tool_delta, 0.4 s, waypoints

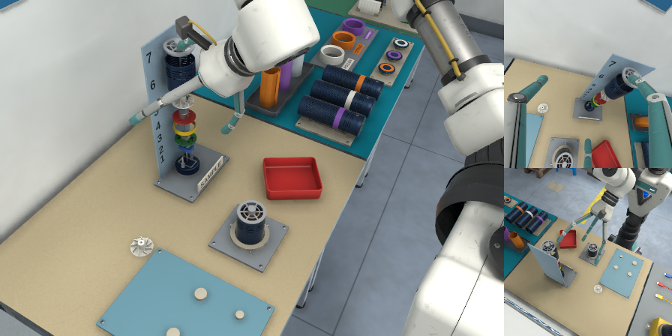R -95 472 615, -49 73 47, 72 3 69, 175, tips 0 -96 200, 83 48 200, -83 48 200. Camera 785, 4 72 69, 100 -6 0

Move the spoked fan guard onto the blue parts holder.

R486504498500495500482t500513500i489494500m511494500
